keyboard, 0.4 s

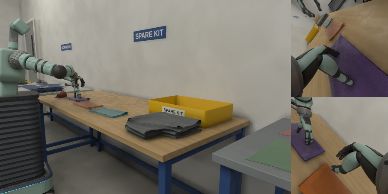R -564 201 1808, 1 97 25, 57 -21 79, 30, tips 13 18 104, 18 61 105, 3 61 105. L -662 332 2023, 2 100 -2, -65 2 76, 81, tips 13 10 103, 18 -89 104, 3 -90 105. Base. Camera 349, 0 16 99, 100 0 0

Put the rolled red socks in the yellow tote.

L> f2 x8 thumb 0 -9 1 index 0 6 1 middle 0 5 0
